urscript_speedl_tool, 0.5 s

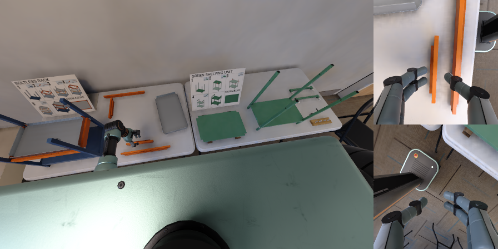R 230 720 48, -6 100 -4, 71 7 70, 31, tips 0 -25 145, 12 23 146, -12 23 146. L -345 839 262, 16 99 2, 13 0 -99, 32, tips 0 25 146, 12 -24 146, -12 -24 146. Base. Camera 929, 0 91 41, 100 0 0

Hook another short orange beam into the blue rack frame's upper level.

speedl(in_tool([-0.001, -0.001, 0.000, 0.00, 0.00, 0.00]), a=5) # right
rq_move(191) # right
set_thumb([0.000, 0.000, 0.000]) # right
set_index([0.000, 0.000, 0.000]) # right
set_middle([0.000, 0.000, 0.000]) # right
speedl(in_tool([-0.006, -0.009, 0.006, 0.00, 0.00, 0.00]), a=5) # left
rq_move(189) # left
set_thumb([0.000, 0.000, 0.000]) # left
set_index([0.000, 0.000, 0.000]) # left
set_middle([0.000, 0.000, 0.000]) # left
set_base([0.000, 0.000, 0.000])
